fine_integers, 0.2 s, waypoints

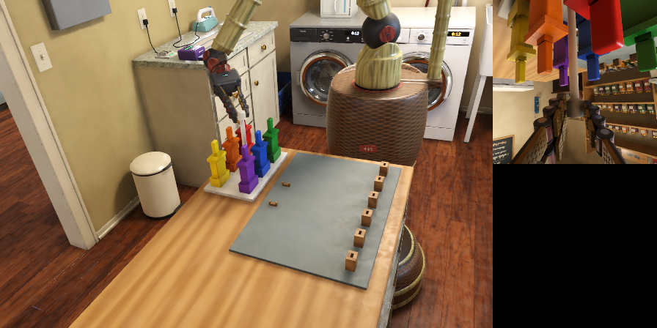R 491 -357 212, 73 59 -34, -63 78 0, 24. Base. Camera 1490 108 708, -77 -36 -53, -36 93 -10
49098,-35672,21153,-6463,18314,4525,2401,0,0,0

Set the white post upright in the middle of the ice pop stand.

49094,-35674,21152,-6447,18350,4539,4417,-4,18,1
